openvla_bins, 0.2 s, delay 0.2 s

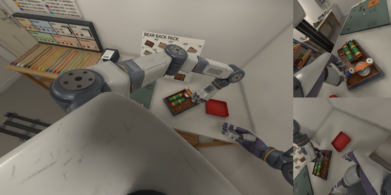R 381 151 471, -74 -26 62, 66 -10 75, 96, tips 15 -12 123, 21 106 124, 4 106 125, -13 107 122, -28 104 102. L 321 5 636, 2 45 89, 87 -44 21, 14, tips 15 -32 125, 24 -60 126, 6 -62 125, -10 -40 66, -21 -39 59. Base. Head 47 60. Camera 630, 0 -49 -87

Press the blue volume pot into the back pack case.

128 128 128 128 128 128 255 128 128 128 128 128 128 128 128 128 128 128 128 128 128 128 128 130 131 134 127 107 0 128 125 128 128 130 128 128 131 128 128 128 128 128 128 128 128 128 128 128 128
